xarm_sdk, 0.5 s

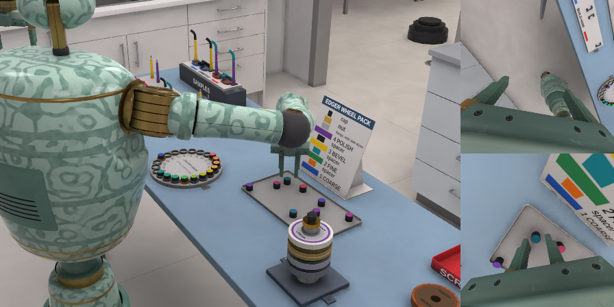R 485 -411 43, 0 0 -100, 30 -95 0, 32. L 394 483 336, 0 0 -100, 23 -97 0, 110. Base. Camera -941 -879 911, 80 37 -47, 42 -91 0
right.set_servo_cartesian([485.5, -410.9, 42.7, 180.0, 0.3, 17.7])
right.set_gripper_position(246)
left.set_servo_cartesian([394.2, 483.0, 336.4, -180.0, 0.1, 13.3])
left.set_gripper_position(850)
base.move(0.0, 0.0, 0.0)

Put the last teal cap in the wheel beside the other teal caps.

right.set_servo_cartesian([484.0, -408.3, 25.8, 180.0, 0.3, 17.2])
left.set_servo_cartesian([394.2, 483.1, 336.3, -180.0, 0.1, 13.3])
base.move(0.0, 0.1, 0.0)
